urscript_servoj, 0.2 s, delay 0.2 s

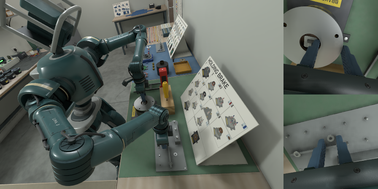R joints 96 40 -117 100 -89 66 -128, 458 -193 34, 0 0 -100, -12 99 0, 23. L joints 94 32 -106 124 -95 76 -82, 334 83 80, 0 0 -100, -11 99 0, 45. Torso joints 423. Base. Camera 526 -527 637, -24 73 -64, 97 14 -20
servoj([1.6751, 0.7066, -2.0475, 1.7470, -1.5609, 1.1550, -2.2390]) # right
rq_move(202) # right
servoj([1.6415, 0.5501, -1.8531, 2.1559, -1.6622, 1.3314, -1.4274]) # left
rq_move(152) # left
set_torso([0.423])
set_base([0.000, 0.000, 0.0000])

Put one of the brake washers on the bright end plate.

servoj([1.6425, 0.6954, -2.0580, 1.7287, -1.5893, 1.1274, -2.2322]) # right
servoj([1.6417, 0.5546, -1.8508, 2.1593, -1.6622, 1.3279, -1.4288]) # left
rq_move(174) # left
